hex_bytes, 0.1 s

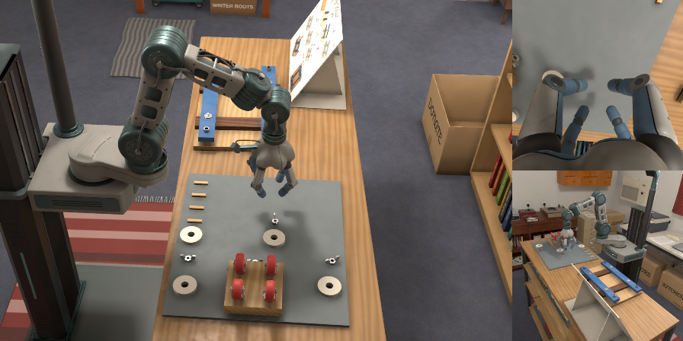R 68 1204 1293, -1 100 1, 62 0 78, 54, tips 0 -36 158, 37 0 157, 0 37 158, -36 0 158. Base. Camera 1308, 2 67 75, 100 -2 0

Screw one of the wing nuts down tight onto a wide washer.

78A79F8368047FC7E6A9E800800800800800800800800800800800800800800800
